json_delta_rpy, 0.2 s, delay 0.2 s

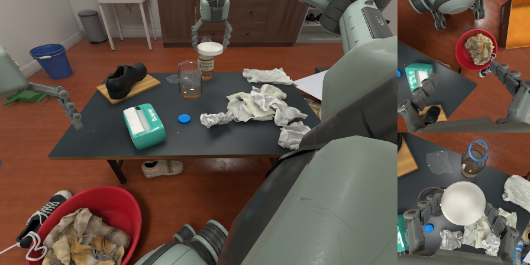R 582 -592 190, 22 -17 -96, -60 -80 0, 99. L 481 -11 186, 0 0 -100, 0 100 0, 116. Camera 125 -58 428, 49 -51 -71, -72 -70 0

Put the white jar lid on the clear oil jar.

{"right": {"position": {"x": 10.2, "y": 25.8, "z": -4.7}, "rotation": {"roll": 0.1, "pitch": -0.4, "yaw": -1.2}, "grip": 0.77}}
